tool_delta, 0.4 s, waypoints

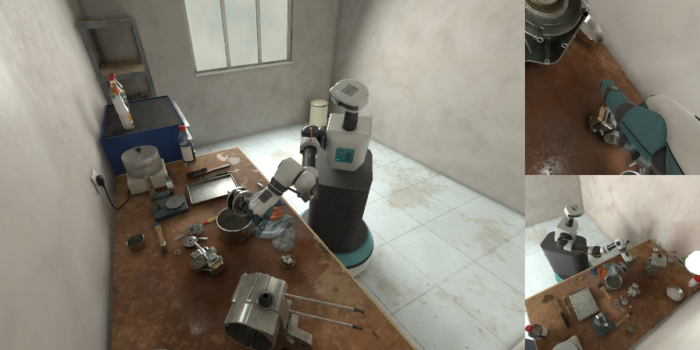R -38 628 612, -21 98 6, -77 -13 -63, 0, tips 66 95 80, 22 48 59, 5 46 57, -13 46 59, -25 46 80. Camera 786, -2 56 83, 100 4 0

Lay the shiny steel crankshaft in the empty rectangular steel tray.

R488504447499493500500t499501500i500501499m500501498r500501499l497500493
